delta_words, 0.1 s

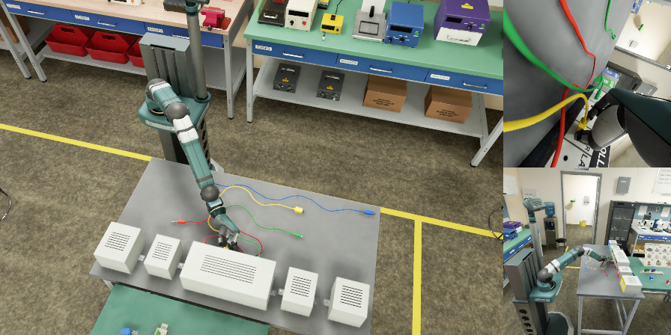R -96 1464 719, -21 37 -90, 98 5 -20, 6, tips 16 32 124, 16 61 125, 7 45 62. Base. Camera 2369, 0 79 61, 100 0 0

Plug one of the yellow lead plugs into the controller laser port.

R left 1 near 3 tipaway 0 close 6t504540480i508463478m500500501 B500500500
